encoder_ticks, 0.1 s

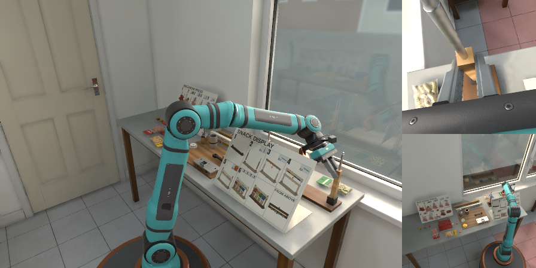R joints 3 9 96 -47 63 -95, 789 -189 159, 23 -67 -71, -95 -32 0, 17. Base. Camera -15 -894 779, 28 86 -42, 95 -31 -2
2087,2147,3146,1517,2770,970,17,0,0,2048

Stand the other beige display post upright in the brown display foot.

2087,2147,3148,1514,2767,973,0,0,0,2048
